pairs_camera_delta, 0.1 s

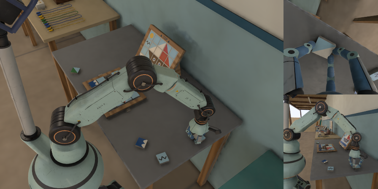R 270 219 1228, 0 67 74, -84 40 -37, 37, tips 0 -53 147, 11 7 146, -12 7 146. Base. Camera 1074, 1 -67 -74

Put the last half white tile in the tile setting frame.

position x=+0 y=-10 z=-10 grip=-15 thumb thumb_x=+0 thumb_y=+7 thumb_z=+0 index index_x=-3 index_y=-5 index_z=-3 middle middle_x=+3 middle_y=-5 middle_z=-2 | base forward=+0 left=+0 turn_left=+0.0
